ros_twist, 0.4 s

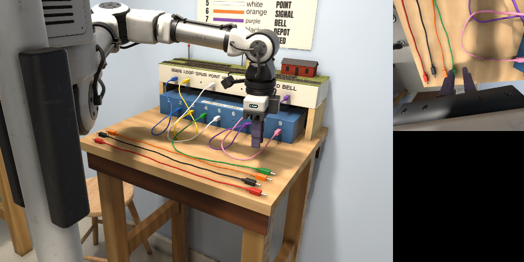R 646 -166 75, 4 -2 -100, 98 18 4, 20. Base. Camera -59 -447 407, 77 50 -38, 55 -84 1

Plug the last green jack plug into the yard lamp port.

twist: {linear: {x: -0.023, y: -0.069, z: -0.046}, angular: {x: 0.07, y: 0.07, z: -0.31}}
gripper: {position: 0.020}
cmd_vel: {linear: {x: 0.000, y: 0.000}, angular: {z: 0.000}}
